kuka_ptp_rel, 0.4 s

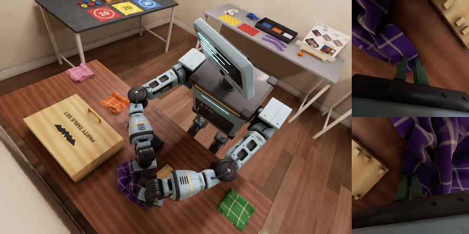R joints 102 19 -90 77 77 -82 4, 553 -81 13, -1 1 -100, 82 -57 -1, 7. L joints 98 -1 -73 39 66 -83 -116, 644 46 14, 2 -4 -100, -44 90 -4, 15. Torso joints 404. Base. Camera 871 170 1005, -57 -29 -76, -63 75 19

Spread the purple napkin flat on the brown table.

R: PTP_REL {A1 0.10, A2 -0.21, A3 -0.16, A4 -0.10, A5 -0.27, A6 -0.17, A7 0.15}
R: GRIP(4.2)
L: PTP_REL {A1 0.17, A2 -0.83, A3 -0.01, A4 -1.59, A5 0.01, A6 0.01, A7 -0.60}
L: GRIP(9.1)
